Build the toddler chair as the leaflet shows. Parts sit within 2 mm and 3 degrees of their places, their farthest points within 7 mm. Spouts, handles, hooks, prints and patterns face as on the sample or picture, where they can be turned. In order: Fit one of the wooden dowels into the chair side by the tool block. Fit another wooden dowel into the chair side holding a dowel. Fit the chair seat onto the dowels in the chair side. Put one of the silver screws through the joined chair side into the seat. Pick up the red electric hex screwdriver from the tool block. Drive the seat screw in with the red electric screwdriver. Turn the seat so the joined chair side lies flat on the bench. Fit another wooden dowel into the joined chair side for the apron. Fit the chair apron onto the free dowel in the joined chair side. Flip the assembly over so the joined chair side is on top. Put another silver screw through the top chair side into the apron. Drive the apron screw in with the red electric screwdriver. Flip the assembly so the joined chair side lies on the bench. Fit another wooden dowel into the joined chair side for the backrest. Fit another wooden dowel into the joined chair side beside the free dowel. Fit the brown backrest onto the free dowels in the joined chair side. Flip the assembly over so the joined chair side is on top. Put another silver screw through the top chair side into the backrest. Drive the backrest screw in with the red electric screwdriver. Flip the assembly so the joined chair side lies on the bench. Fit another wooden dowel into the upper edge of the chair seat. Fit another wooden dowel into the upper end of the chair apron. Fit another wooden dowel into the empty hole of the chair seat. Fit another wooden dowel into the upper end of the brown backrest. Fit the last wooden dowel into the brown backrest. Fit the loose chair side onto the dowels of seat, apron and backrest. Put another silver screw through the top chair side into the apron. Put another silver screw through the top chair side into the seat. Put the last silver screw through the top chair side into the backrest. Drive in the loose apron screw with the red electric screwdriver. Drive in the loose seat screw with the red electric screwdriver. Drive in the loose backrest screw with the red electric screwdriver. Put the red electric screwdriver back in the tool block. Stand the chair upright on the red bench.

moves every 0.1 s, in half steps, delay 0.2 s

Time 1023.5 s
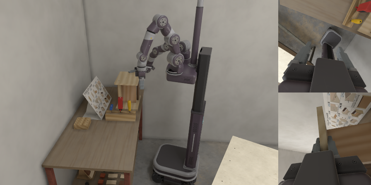C527 R473716781417500444500600499022e547658789 L504680625500600500492500600080e536562637

R499462502514502500500
R499454502517502499500
R498446503518500498500
R498446506520500499500
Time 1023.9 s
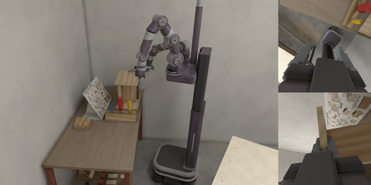C527 R473713780417503444501600505022e546651790 L503680625500600500492500600080e537561637

R498450506517500499500
R498456506516502498500
R498456506517502499500
R498458506517500499500
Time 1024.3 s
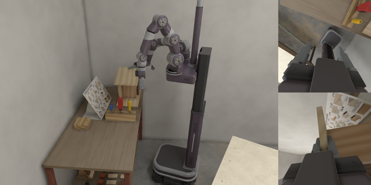C527 R472705780417511445502598517022e544636791 L503680625500600500492500600080e537561637

R498458506517500499500
R498460506516502498500 L504498498
R498462506514502500500
R498464503516500501500
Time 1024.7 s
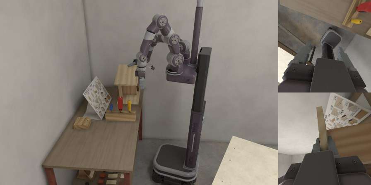C527 R471698781418521447504595532022e544626790 L503680625500600500492500600080e537561637

R497466501516500501500
R498468499514502500500
R499470494514502500500
R499470490513500499500
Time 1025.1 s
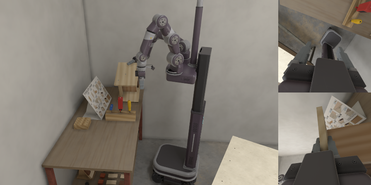C527 R470694782418529451505589545022e544617788 L503680625500600500492500600080e537561637

R502472487512498501500
R501474484512498501500
R499476480512498503500
R499476480511498502500
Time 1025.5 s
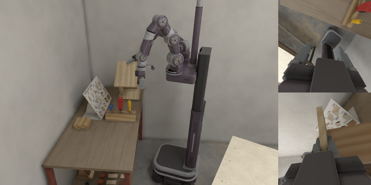C527 R469691781418538456508582557022e544609784 L503680625500600500492500600080e537561637

R500478478508498503500
R505482482504498501500
R505482489
R506482494499498504500
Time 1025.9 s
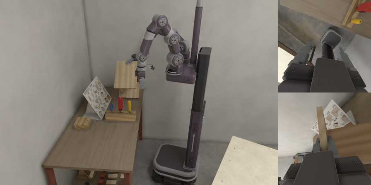C527 R468689777419543460508575566022e543604780 L503680625500600500492500600080e537561637

hold
hold
hold
hold
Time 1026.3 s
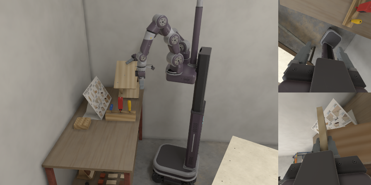C527 R468689775419542460507575566022e543604779 L503680625500600500492500600080e537561637

hold
R504484498
hold
hold
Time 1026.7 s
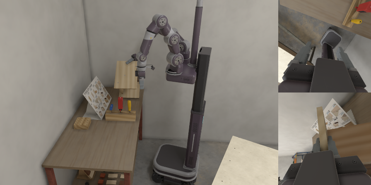C527 R468689775419543460507575566022e543603779 L503680625500600500492500600080e537561637

hold
hold
hold
hold
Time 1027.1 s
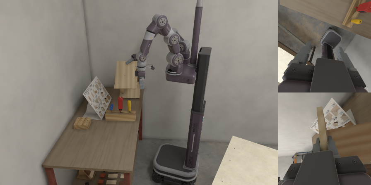C527 R468689776419544461508574566022e543603779 L503680625500600500492500600080e537561637

hold
hold
hold
hold
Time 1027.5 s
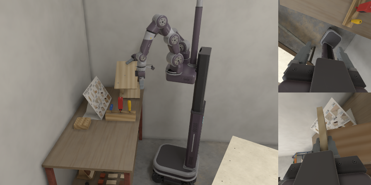C527 R468689776420545460509575566022e543603779 L503680625500600500492500600080e537561637

hold
hold
R504482498500500507500
hold
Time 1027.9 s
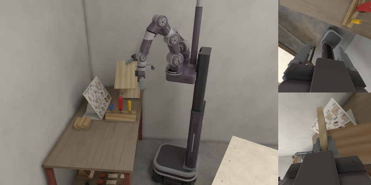C527 R468689776420545460509575566022e543603779 L503680625500600500492500600080e537561637

hold
hold
hold
hold
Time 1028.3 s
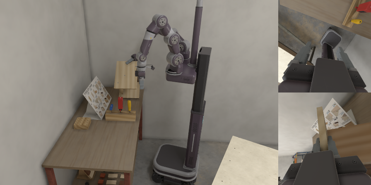C527 R468689776420545460509575566022e543603779 L503680625500600500492500600080e537561637

hold
hold
R507482497
hold
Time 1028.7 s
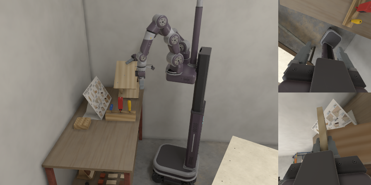C527 R468689775420544460508575566022e543603779 L503680625500600500492500600080e537561637

hold
hold
hold
hold
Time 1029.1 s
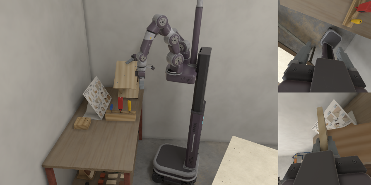C527 R467689775418542460506575566022e543603779 L503680625500600500492500600080e537561637

hold
hold
hold
hold
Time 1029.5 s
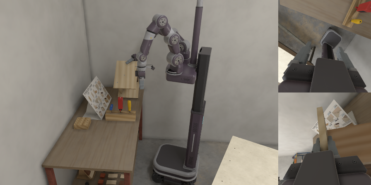C527 R467689775418542460506575566022e543604779 L503680625500600500492500600080e537561637

hold
hold
hold
hold
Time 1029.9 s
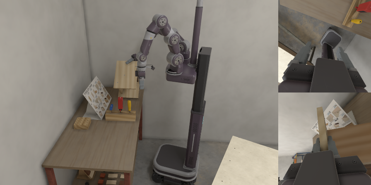C527 R467688775418542461506575566022e543604779 L503680625500600500492500600080e537561637

hold
hold
hold
hold
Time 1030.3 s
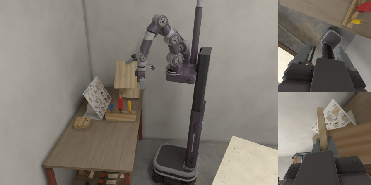C527 R468688775418542461507575566022e543603779 L503680625500600500492500600080e537561637

hold
hold
hold
hold
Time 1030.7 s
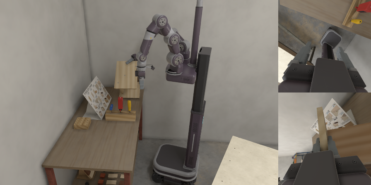C527 R468689775419543461508575566022e543603779 L503680625500600500492500600080e537561637

hold
hold
hold
hold
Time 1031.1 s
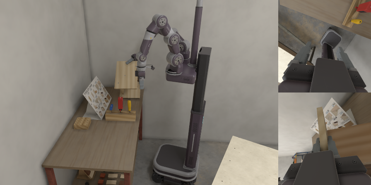C527 R468689775419544461509575566022e543603779 L503680625500600500492500600080e537561637

hold
hold
hold
hold
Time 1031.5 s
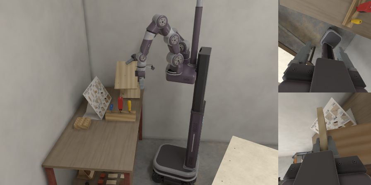C527 R468689775420545460510575566022e543602779 L503680625500600500492500600080e537561637

hold
hold
hold
hold
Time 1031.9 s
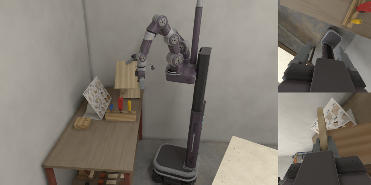C527 R468689775420545460510575566022e543603779 L503680625500600500492500600080e537561637

hold
hold
hold
hold
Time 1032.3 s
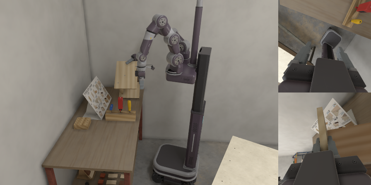C527 R468689775420545460509575566022e543603779 L503680625500600500492500600080e537561637

hold
hold
hold
hold
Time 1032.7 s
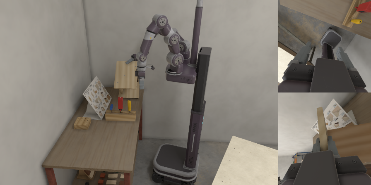C527 R468689775420544460508575566022e543603779 L503680625500600500492500600080e537561637

hold
hold
hold
hold
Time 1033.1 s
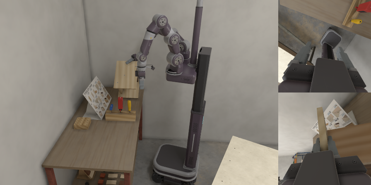C527 R468689775419543460507575566022e543603779 L503680625500600500492500600080e537561637

hold
hold
hold
hold
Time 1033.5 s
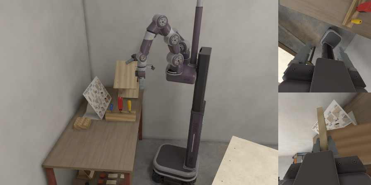C527 R467688775418542461506575566022e543604779 L503680625500600500492500600080e537561637

hold
hold
hold
hold
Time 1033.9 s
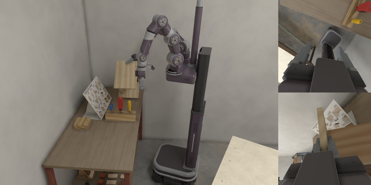C527 R467688775418542460506575566022e543604779 L503680625500600500492500600080e537561637

hold
hold
hold
hold
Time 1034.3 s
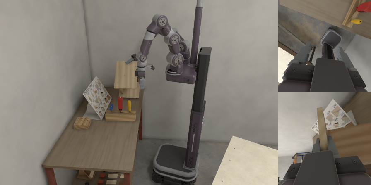C527 R468688775418542461506575566022e543603779 L503680625500600500492500600080e537561637

hold
hold
hold
hold
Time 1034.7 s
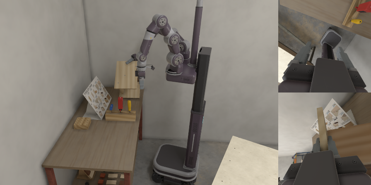C527 R468689775419543461507575566022e543603779 L503680625500600500492500600080e537561637

hold
hold
hold
hold
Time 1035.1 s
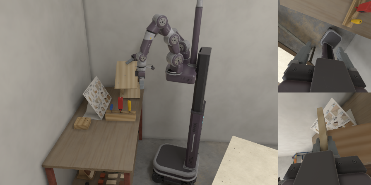C527 R468689775419544461508574566022e543603779 L503680625500600500492500600080e537561637

hold
hold
hold
hold
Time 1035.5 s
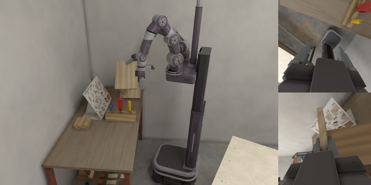C527 R468689775420545461509575566022e543603779 L503680625500600500492500600080e537561637

hold
hold
hold
R507486497
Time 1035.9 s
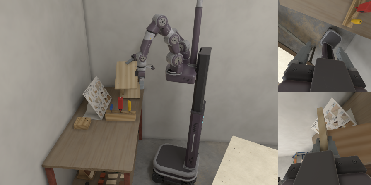C527 R468689775420545460510575566022e543603779 L503680625500600500492500600080e537561637

R508490491501500498500
R506488480504500501500
R502486465510498507500
R503490449512496503500
